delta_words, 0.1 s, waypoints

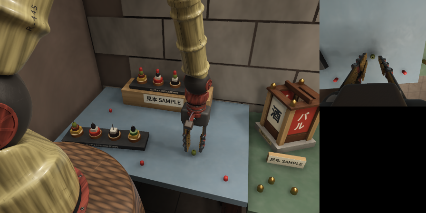R 97 636 630, 0 100 1, 94 0 -35, 38. Base. Camera 685, -3 58 81, 100 5 0

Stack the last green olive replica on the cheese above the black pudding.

R left 1 down 15 tipaway 0 B501500500
